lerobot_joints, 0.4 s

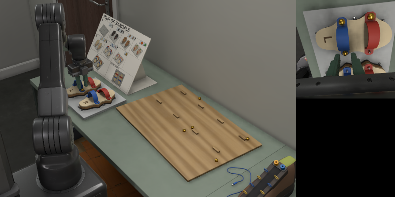R joints -60 60 62 0 57 -31, 433 511 74, 0 1 -100, 100 1 0, 25. Torso joints 496. Base. Camera -298 -968 1071, 50 66 -55, 79 -61 -1
{"j1.pos": -59.7, "j2.pos": 60.1, "j3.pos": 62.2, "j4.pos": 0.2, "j5.pos": 57.1, "j6.pos": -31.0, "grip.pos": 23, "t1.pos": 495.9, "forward.pos": 0.0, "left.pos": 0.0, "turn_left.pos": 0.0}

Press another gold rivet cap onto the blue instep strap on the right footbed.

{"j1.pos": -53.7, "j2.pos": 52.8, "j3.pos": 69.7, "j4.pos": 0.3, "j5.pos": 57.3, "j6.pos": -36.8, "grip.pos": 23, "t1.pos": 495.8, "forward.pos": -0.1, "left.pos": 0.1, "turn_left.pos": 0.0}
